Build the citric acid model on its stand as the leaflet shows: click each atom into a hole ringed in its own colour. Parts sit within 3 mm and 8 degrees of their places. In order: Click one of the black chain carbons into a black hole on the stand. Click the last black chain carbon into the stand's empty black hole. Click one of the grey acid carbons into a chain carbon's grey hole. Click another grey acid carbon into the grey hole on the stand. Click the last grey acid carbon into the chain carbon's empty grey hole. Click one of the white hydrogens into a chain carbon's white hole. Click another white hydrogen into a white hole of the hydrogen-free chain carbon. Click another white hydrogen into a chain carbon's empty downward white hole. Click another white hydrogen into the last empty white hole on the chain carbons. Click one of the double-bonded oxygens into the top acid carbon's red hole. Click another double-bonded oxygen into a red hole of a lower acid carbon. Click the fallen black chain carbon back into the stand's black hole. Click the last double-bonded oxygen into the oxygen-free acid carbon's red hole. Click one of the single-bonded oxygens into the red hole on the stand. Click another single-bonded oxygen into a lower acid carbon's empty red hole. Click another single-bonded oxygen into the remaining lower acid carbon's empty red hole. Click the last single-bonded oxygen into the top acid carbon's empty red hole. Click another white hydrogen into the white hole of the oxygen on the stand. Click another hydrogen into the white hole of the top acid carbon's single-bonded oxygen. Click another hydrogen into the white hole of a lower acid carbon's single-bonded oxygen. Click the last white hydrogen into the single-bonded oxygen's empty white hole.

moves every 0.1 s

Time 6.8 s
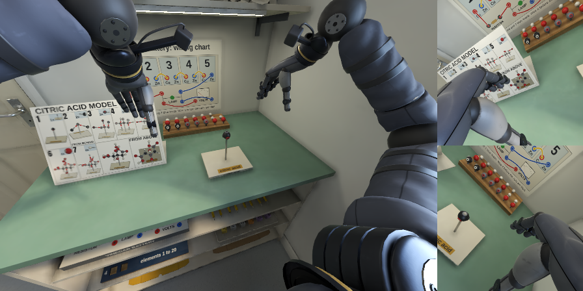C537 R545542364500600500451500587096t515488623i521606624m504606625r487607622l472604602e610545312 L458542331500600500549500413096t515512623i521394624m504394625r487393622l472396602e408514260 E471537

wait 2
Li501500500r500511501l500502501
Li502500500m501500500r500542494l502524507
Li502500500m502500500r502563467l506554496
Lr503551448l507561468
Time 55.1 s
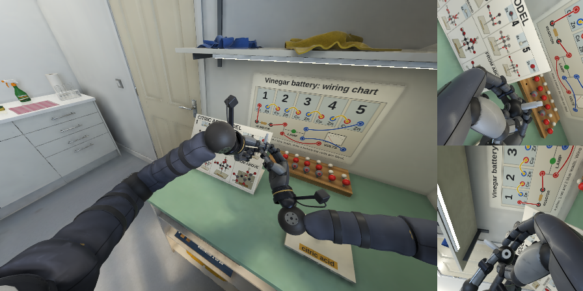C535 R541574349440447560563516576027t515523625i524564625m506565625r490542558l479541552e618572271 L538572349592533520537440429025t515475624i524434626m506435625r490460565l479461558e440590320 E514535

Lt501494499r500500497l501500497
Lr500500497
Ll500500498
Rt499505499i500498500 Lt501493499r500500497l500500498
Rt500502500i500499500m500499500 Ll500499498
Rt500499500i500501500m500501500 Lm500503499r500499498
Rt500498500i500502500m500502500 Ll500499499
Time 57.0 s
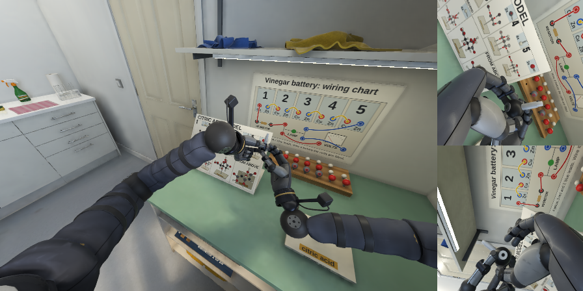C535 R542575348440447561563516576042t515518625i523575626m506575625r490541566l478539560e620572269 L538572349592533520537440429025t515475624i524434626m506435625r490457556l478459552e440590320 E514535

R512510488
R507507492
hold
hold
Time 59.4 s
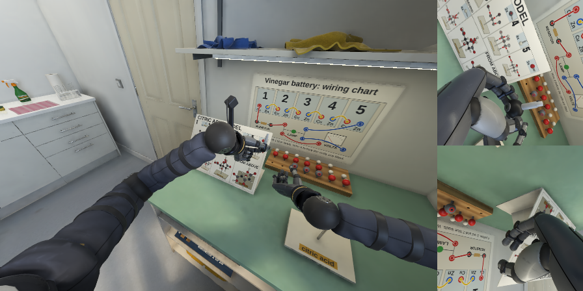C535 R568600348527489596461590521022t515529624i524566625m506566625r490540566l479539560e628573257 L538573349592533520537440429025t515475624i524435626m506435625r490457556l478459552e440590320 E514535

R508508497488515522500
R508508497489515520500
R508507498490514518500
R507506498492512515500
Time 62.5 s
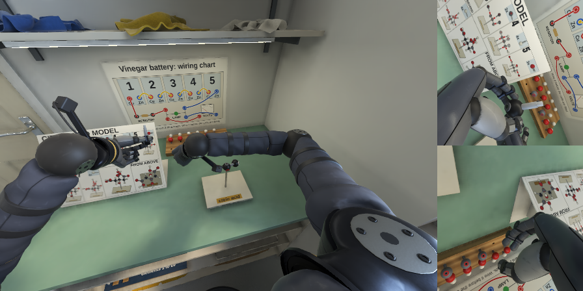C540 R471605367506542591427564476022t515529624i524566625m506566625r490540566l479539560e561572339 L442571341553533578576440474025t515475624i525434626m506435625r490457556l478458551e392588252 E470539

R499498507485526504500
R502501505483525504500
R504503504481524505500e487500501
R507506504480523506500e493499501 L502501498502501504500
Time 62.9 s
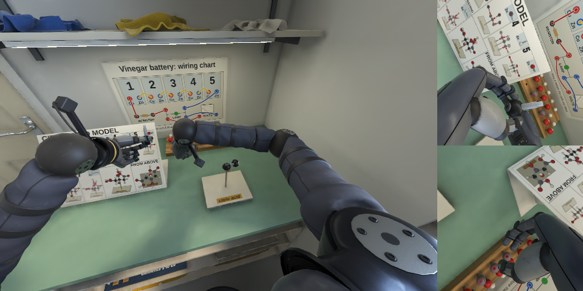C539 R472605369531561573418556489022t515529624i524566625m506566625r490540566l479539560e553573340 L442571341553533578576440474025t515475624i525434626m506435625r490457556l478458551e392588252 E470539

R510507504479522506500e498502500 L504504497505503509500
R513509503478521506500 L511512499508505515500
R515510503477519507500 L518520503510506520500
R517511503477518508500 L526528508511508523500
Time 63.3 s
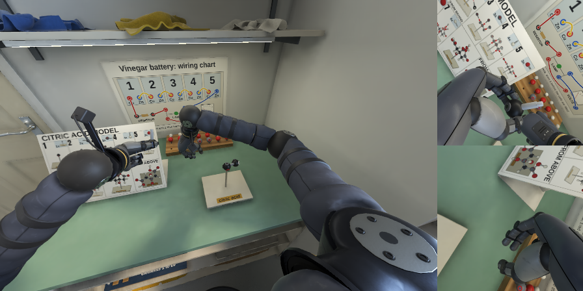C539 R478610369543585531411545501022t515529624i524566625m506566625r490540566l479539560e554574340 L447576341551536579584460464025t515475624i525434626m506435625r490457556l478458551e392590250 E470539

R519512503477518509500 L532533511512509525500
R520514502476517510500 L536536512513510526500e511512503
R522515500476516511500 L537537512513511526500e512511505
R523516497476516511500 L537537511513511526500e514512506
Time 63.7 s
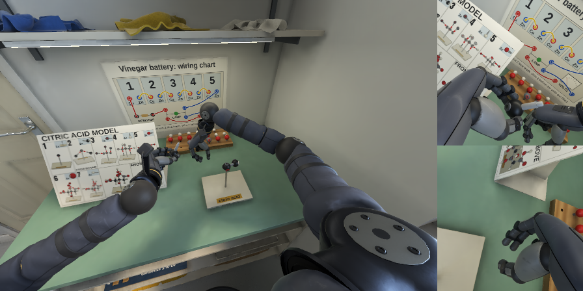C540 R486616367532594489406533511022t515529624i524566625m506566625r490540566l479539560e561579337 L461591346548540578585502447025t515475624i525434626m506435625r490457556l478458551e396595252 E470539

R523518494476515511500 L537537510513511526500e516512507
R524519492476515511500 L536535509513511525500e517510508
R524519491476515511500 L535532508513511524500t502491498e517508508
R523518491478514511500 L532527506512511522500e516506508
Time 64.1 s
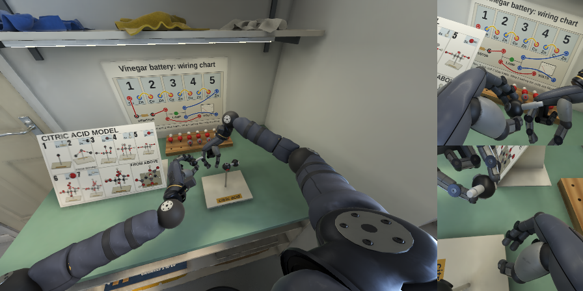C540 R494623363513588455405524521022t515529624i524566625m506566625r490540566l479539560e573586331 L475605350545543578570538439025t515475624i525434626m506435625r490457556l478458551e404600255 E470539

R521518491481512510500 L528522504511510519500e513504508
R518517491484510508500 L522514502510508515500e510501508
R514516493487508506500 L517507501508506512500
R509515495492506504500 L515501499504504507500
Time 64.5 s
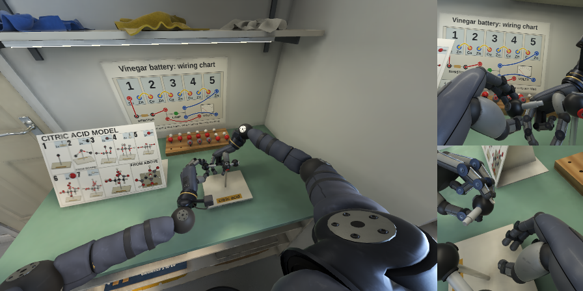C540 R502631359490571430407518532022t515529624i524566625m506566625r490540566l479539560e581592325 L487614352544542579545565439025t516475624i525434626m506435625r490457556l478458551e409601259 E470539

R504513496496503502500 L513497497502501503500
R502512497 L508497497
R501513498 L503499499500500500500
R501513498500500500500
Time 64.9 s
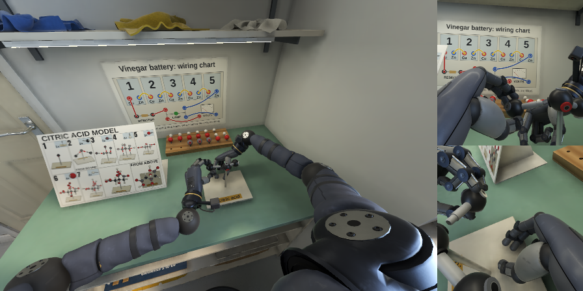C539 R503636358486568428408517534022t515529624i524566625m506565624r490540566l479539560e581595324 L491613351544542579543568440025t516475624i525434626m506435625r490457556l478458551e411601260 E470539

R502513497
R503513497m500502502
L500501501
hold
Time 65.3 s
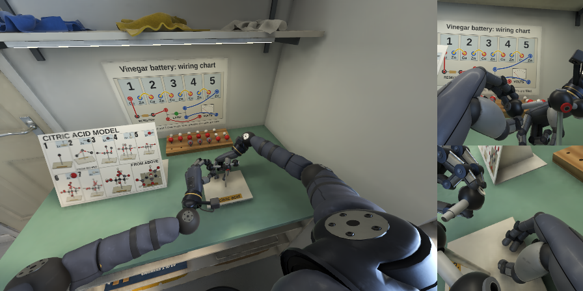C539 R503637358485569429408515535021t515529624i524566625m507562622r490540566l479539560e582595324 L491613351544542579543568440025t516475624i525434626m506435625r490457556l478458551e411601260 E470539

hold
Rm499504504
hold
Rm499505505 L501500502
R504511497m498506505 L501501503
Rm498507506
Rm498508506
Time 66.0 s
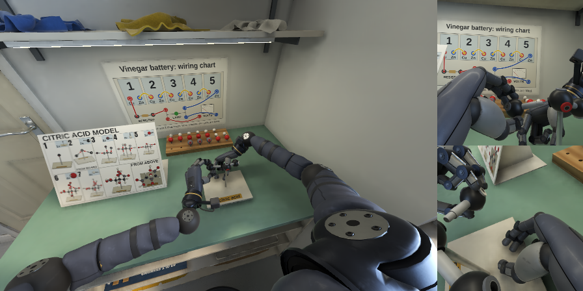C539 R503637358484569429408515535021t515529625i524566625m507563623r490540566l479539560e582595324 L491613351544542579543568440025t516475624i525434626m506435625r490457556l478458551e411601260 E470539

Rm498509506
Rm497509506
Rm497510506 L501500501
Rm497511506 L503499501501501501500
L505499501
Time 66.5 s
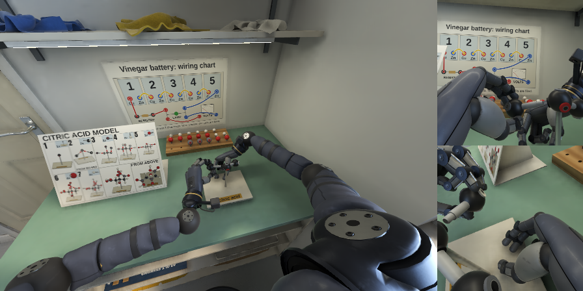C539 R503636358484569429408515535021t515529625i524566625m506563624r490540566l479539560e582595324 L492613351544542579543568440025t516475624i525434626m506435625r490457556l478458551e411601261 E470539

Rm498512506 L505500501
Rm498513506 L504500501
L504499500
Rm498514506 L504499500
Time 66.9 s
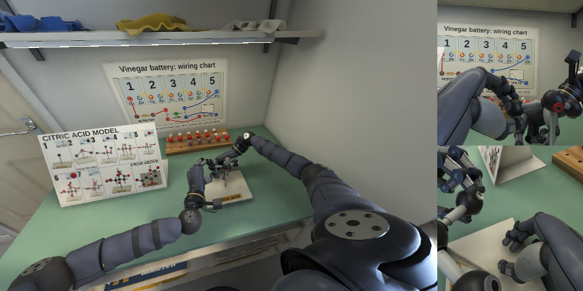C539 R503636358484569429408515535021t515529625i524566625m506563625r490540566l479539560e582595324 L494612351544542579542569441025t516475624i525434626m506435625r490457556l478458551e412602261 E470539

L504499501
Rm498515506 L503500501
hold
hold
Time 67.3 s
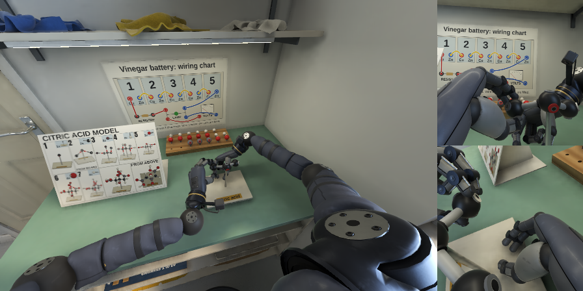C539 R503636358484569429408515535021t515529625i524566625m506563625r490540566l479539560e582595324 L495612350544542579542569441025t516475624i525434626m506435625r490457556l478458551e413602261 E470539

Rm499516506
hold
Rm499517505 L501500502t501483495i498509497m499507497r500501501l501501501
L503500502t503473491i497514496m499512495
Rm498517505 L504499501t504468488i497517494m499514493
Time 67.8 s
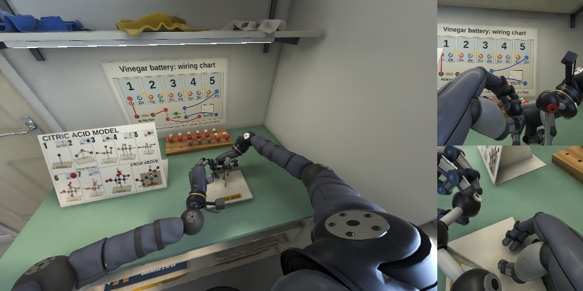C539 R504636358484569429408515535022t515529625i524566625m507564624r490540566l479539560e582595324 L495612351544542579542569441023t515473624i524435626m505436625r490458557l478459552e413602262 E470539

Rm498517506 L505499500i498518494m500515493r500499499
Rm498518506 L506499501t505468488
Li497518494l500499499
Rm498519506 L505499500
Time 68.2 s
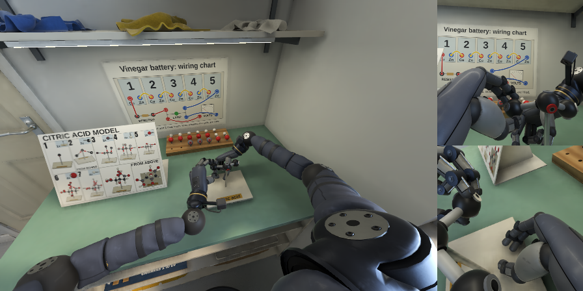C539 R504636358485569429408515535022t515529625i524566625m506564624r490540566l479539560e582595324 L496612351544542580542569441022t514473624i525435626m505436625r490457556l478458551e414602262 E470539

hold
Rm498520506
L504499501500502500500e499496503
Rm497520506 L502500501499502500500
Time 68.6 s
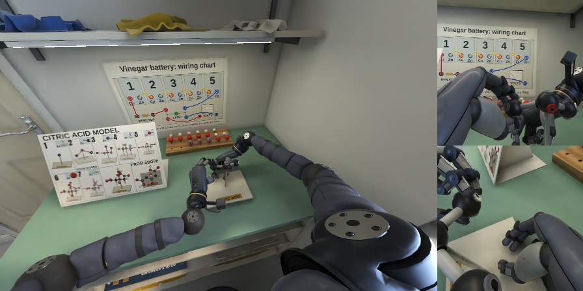C539 R504636358484569429408515535022t515529625i524566625m506564624r490540566l479539560e582595324 L496611351544542579542569440022t514473624i524435626m505436625r490457556l478458551e414602262 E470539

L501501501
Rm497521507 L499501502498501500500
hold
L499501502
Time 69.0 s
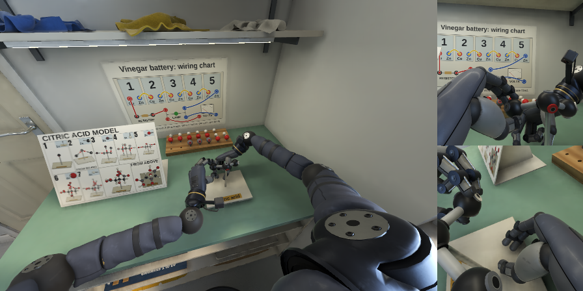C539 R504636358484569429408515535022t515529625i524566625m506565625r490540566l479539560e582595324 L495612351545544578541567439022t514473624i524435626m505436625r490457556l478458551e412601262 E470539

L500501502
L502500502
L504500501
L505499500t506468487m500514494
L506499500
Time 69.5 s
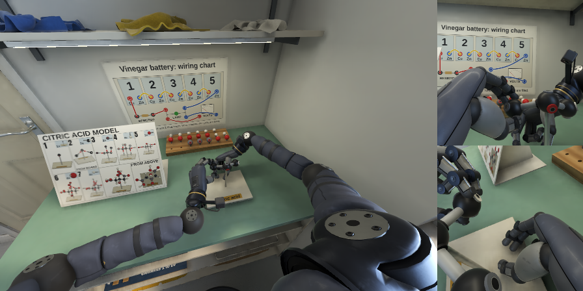C539 R504636358484569429408515535022t515529625i524566625m506564625r490540566l479539560e582595324 L495612351545544578541567439022t514473624i524435626m505436625r490457556l478458551e413601262 E470539

L506499500500501500500
Rm497522506 L505499500
hold
Rm497523506
R501514497 L506499500
Rm498523506 L508498499
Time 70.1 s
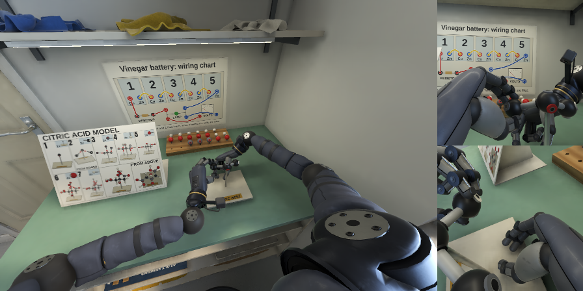C539 R504636358485569429408515535022t515529625i524566625m506564625r490540566l479539560e582595324 L496612350544544578541567439022t514473624i524435626m505436625r490457556l478458551e413601262 E470539

R500513498m498524506 L510497499
R500513499 L512497498
R500512499 L513497498t509469488m500516494
Rm498526506
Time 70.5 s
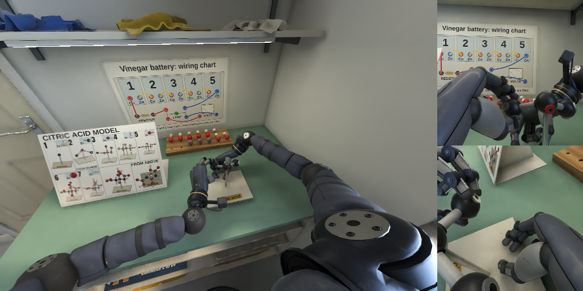C539 R504636358485568429408516535021t515529625i524566625m506563625r490540566l479539560e582595324 L497611350543544579542567439022t512472624i524435626m505434625r490457556l478458551e415601262 E470539

Lt506470489m500517493
Rm498527506
Rm498528506
L509498498
Rm498529506 L507499499
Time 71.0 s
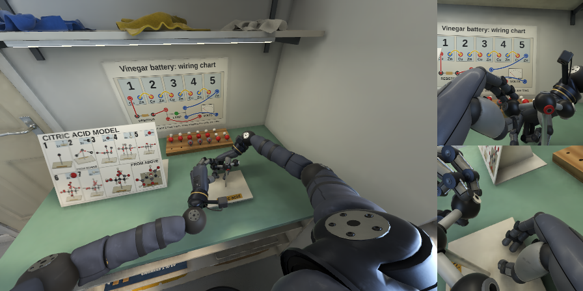C539 R504636358485568428408516535021t515529625i524566625m506563625r490540566l479539560e582595324 L497611350544544578542567439022t511471623i524435626m504434626r490457556l478458551e415601262 E470539

L504500500501502499500
Rm498530506 L502501500e499498500
L500501501501501500500
Rm498529505 L498502502501501500500
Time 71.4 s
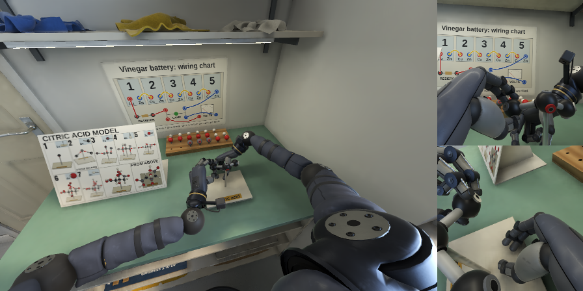C539 R504636358485568429408516535022t515529625i524566625m506564625r490540566l479539560e581595324 L496612350544543578541568439022t512472624i524435626m504435625r490457556l478458551e413601262 E470539

Rm498529505 L498502503
R499513499 L498502503
L500501502
L503500500
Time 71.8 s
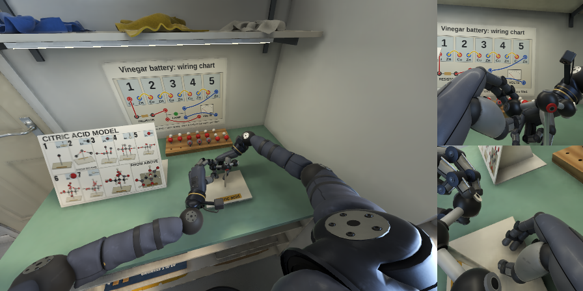C539 R503636359485568429408516535022t515529625i524566625m506565625r490540566l479539560e581595324 L495612351545542579541568440022t513472624i525435626m505435625r490457556l478458551e412601262 E470539

R498513499 L506499499
L508499499
R499513499 L511498498
R500513499 L514497497
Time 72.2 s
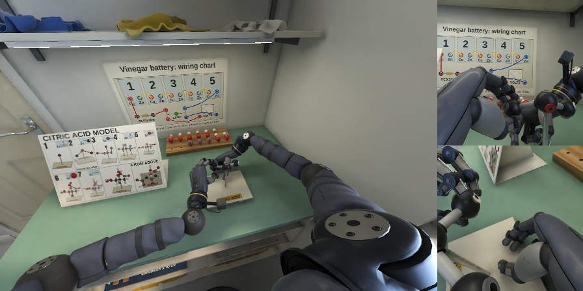C539 R504637358485568429408516535022t515529625i524566625m506564624r490540566l479539560e582595324 L496612350544543579542568440022t512472624i524435626m504435625r490457556l478458551e414602262 E470539

L514497496
R501513499
hold
Rm497530506
L512497498
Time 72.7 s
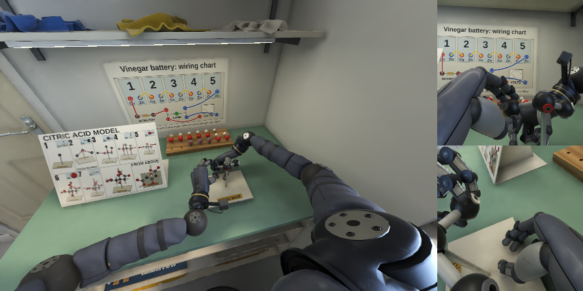C539 R504637358485568428408516534022t515529625i524566625m506564624r490540566l479539560e582595324 L497612350543543579542568440021t511471624i525435626m503433626r490457556l478458551e415602262 E470539

L510498498
L508498499
R502513498 L505499500
L503500501e498497502
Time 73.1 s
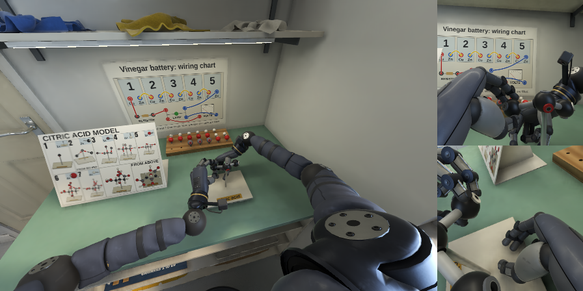C539 R504636358485568429408516535022t515529625i524566625m506565624r490540566l479539560e582595324 L497612350544543579542568440021t511471624i525435626m504434626r490457556l478458551e415602262 E470539

R502513497 L501500502e497497502
R502514497 L499501502e497498500
Rm497526506 L498501503e498499499
R500514497m497524506 L498501502500500500500e499499500
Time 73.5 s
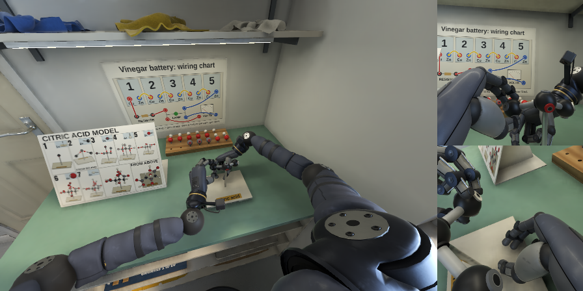C539 R504636358484569429408515535024t515529625i524566625m506568625r490540566l479539560e582595324 L496612350545542579541568440021t512472624i525435626m504435625r490457556l478458551e413601262 E470539

Rm497523506 Lt505470488m501516494
Rm497522506
L498501502
Rm497521506
Rm497520506 Lt503477492i497513496m501512495
L499501502t501492498i499505499m501504499
Rm497519506 Lt500501500i500499500m500499500
R500514497m497519506 L500501502t500502500i500498500m500498500
Rm497518506 Lt500502500i500497500m500496500
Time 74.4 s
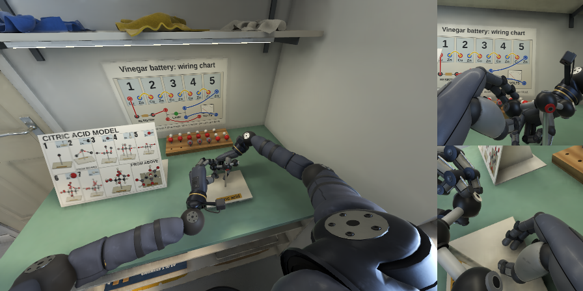C539 R504636358484569429408515535023t515528625i524566625m506567625r490540566l479539560e582595324 L496611350545542579541569440026t512474624i526434626m504433626r490457556l478458551e413601262 E470539

Lt500503500i500496500m500496500
Lt501508500i499491499m501491500r500502503l500502503
Rm497517507 Lt502506500i498493499m501494500l501503505
Lm502497499r500502507l500501503
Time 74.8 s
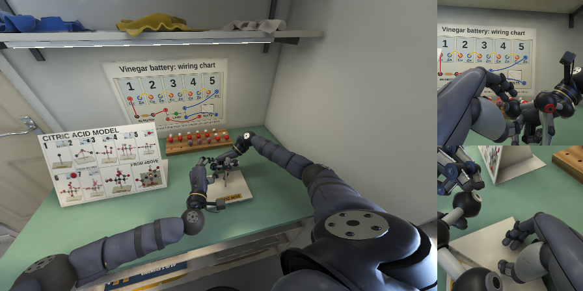C539 R504636358484569429408515535023t515528625i524566625m506566625r490540566l479539560e582595324 L496611350545542579541569440037t513479624i525427626m505426626r490458557l478459552e413601262 E470539

L499502502t502500500i499500500r500500504l501501505
Rm497517506 Lm501501500r500500503
L499502503r500500502l501501504
Rm497516505 Lr500500502
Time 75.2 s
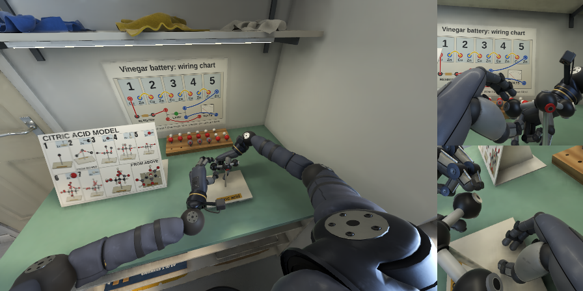C539 R503636358484569429408515535023t515528625i524566625m506566626r490540566l479539560e582595324 L496612350545542579541569440040t515481624i524426625m506426625r490459563l479461558e413601262 E470539

Lr500500502
Lr500500502
R501510498499500498500 L498500498
R501502499500500499500 L494496492r500501501
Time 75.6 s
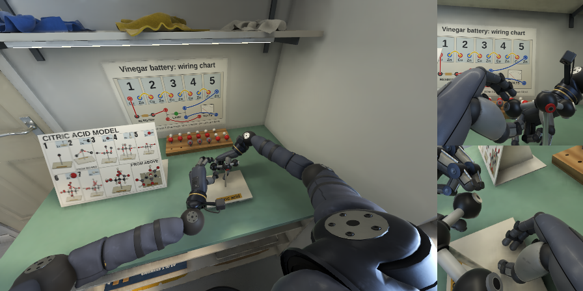C539 R504636358484569429408515535023t515528625i524566625m506567626r490540566l479539560e582595324 L495611350545542579541569440040t515481624i524426625m506426625r490459566l479461559e413601262 E470539

R500494502501500501500m498515504 L491494488
R497488507503500501500 L491493488500501499500
R494484516508502501500t500492500i500507500m498513499 L489494487501502499500e484495492
R493482528515504502500t500489500i500510500m502500496 L486493484502504499500e480493488
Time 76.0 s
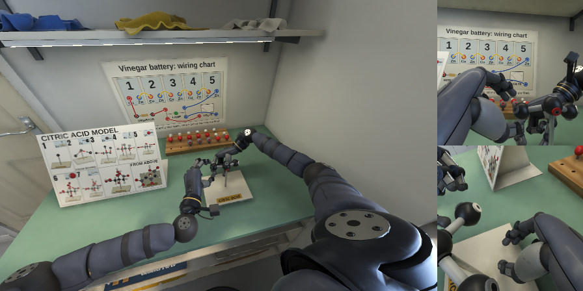C540 R503631361482572433408511537033t515527625i524567625m504583630r490540566l479539560e583593323 L492608343546542578541568440040t515481624i524426625m506426625r490460566l479461559e407600257 E470539

R491482539520505503500m502494496 L483493483503504499500e477493485
R490482547523506504500 L482494485502504498500
R489483551524507504500m501495499 L484496489502504498500
R489484553525508503500e489493509 L487497492501504499500
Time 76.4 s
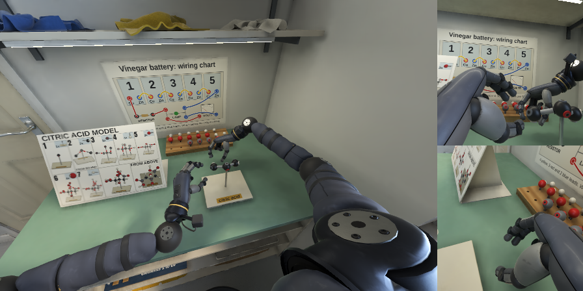C539 R499625379474587458411495545044t515518625i524576625m506577626r490540566l479539560e579591327 L485606338551539577539569439040t515481624i524426625m506426625r490460566l479461559e398598251 E470539

R489485553525508503500e488494508 L492498494
R489486552525508503500e486497507 L495498496501501500500
R489488548524508502500e486499505
R491491542522508502500
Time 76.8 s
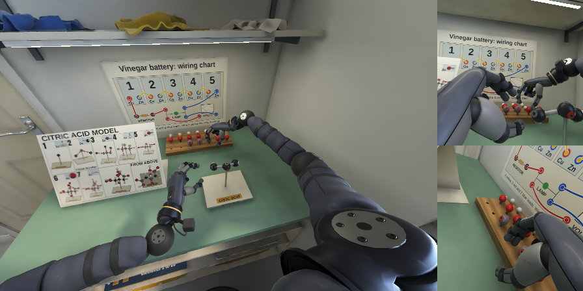C539 R494619403467594494417474549043t515518625i524576625m506576626r490540566l479539560e573588331 L482605335553537576538570439040t515481624i524426625m506426625r490460566l479461559e394597248 E470539

R492495534519507501500
R493499527516505500500 L500501499
R494502519512504500500
R495505512509503500500
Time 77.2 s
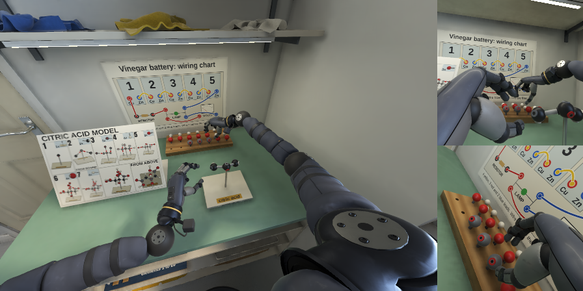C540 R490617418467591523422460547043t515518625i524576625m506576626r490540566l479539560e568590331 L482605335553537576538570439040t515481624i524426625m506426625r490460566l479461559e395597248 E470539

R497505506
R499502502502501500500
hold
hold
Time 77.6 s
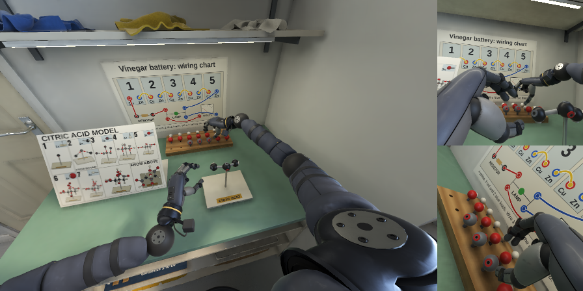C540 R489618420467590528422458547043t515518625i524576625m506576626r490540566l479539560e567591331 L482605335553537576538570439040t515481624i524426625m506426625r490460566l479461559e395597248 E470539

hold
hold
L500499499
L500498498
hold
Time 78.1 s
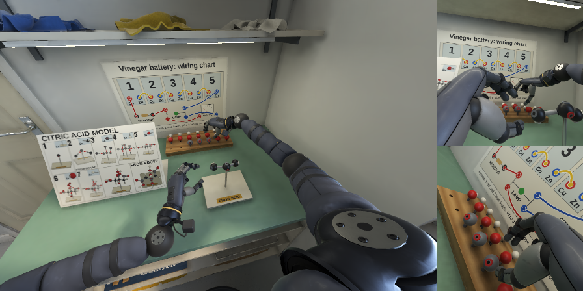C540 R489618420467590528422458547043t515518625i524576625m506576626r490540566l479539560e567591331 L482605335553537576538570439040t515481624i524426625m506426625r490460566l479461559e394597248 E470539

R500500500
hold
R500500500
R500503500
R498511501
R496518502
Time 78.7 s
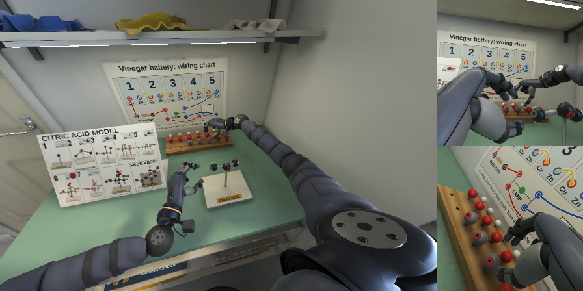C539 R489620421467590528422458547043t515518625i524576625m506576626r490540566l479539560e566592331 L482605335553537576538570439040t515481624i524426625m506426625r490460566l479461559e394597248 E470539

R496519503
R497516503
R497514502
R498512501
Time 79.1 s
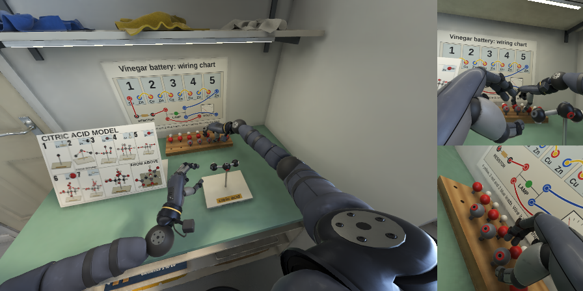C540 R488628422467590528422458547043t515518625i524576625m506576626r490540566l479539560e562594331 L482605335553537576538570439040t515481624i524426625m506426625r490460566l479461559e394597248 E470539

R499507500
hold
R500500500
Rt500505500i500495500m500494500
hold
